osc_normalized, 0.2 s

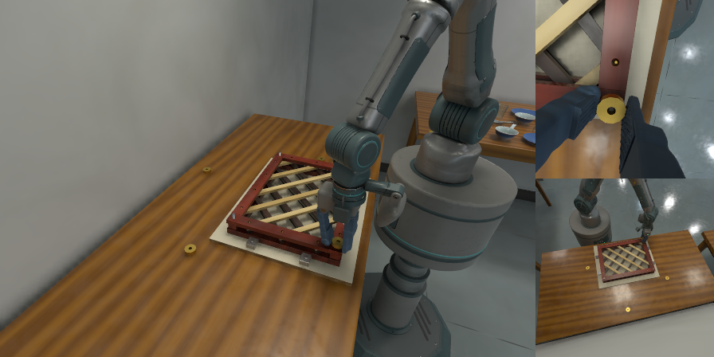R 389 271 76, -9 3 -100, -84 53 9, 28. Base. Camera 585 742 576, -3 -83 -56, -100 3 2

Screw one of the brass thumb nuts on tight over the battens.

[0.028, 0.019, -0.001, -0.001, 0.000, -0.656, 0.62, 0.000, 0.000, 0.000]
